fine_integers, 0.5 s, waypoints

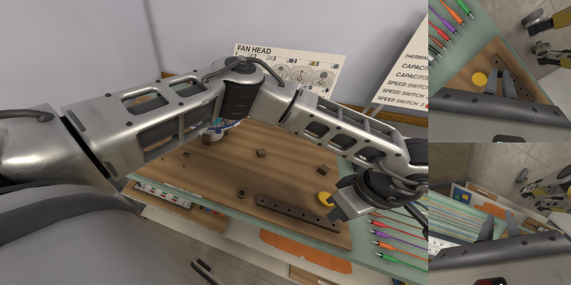R 209 -366 262, 1 -1 -100, -76 65 -1, 25. L 376 -134 78, 0 -1 -100, -74 67 -1, 12. Base. Head 32 47. Camera 108 42 477, 58 36 -73, 53 -85 0
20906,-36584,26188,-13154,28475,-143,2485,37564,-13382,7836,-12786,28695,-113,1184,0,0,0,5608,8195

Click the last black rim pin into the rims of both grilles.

20903,-36561,26205,-13152,28478,-153,2485,38962,3934,14202,-11959,29006,17,0,-6,-1,-2,5605,8194
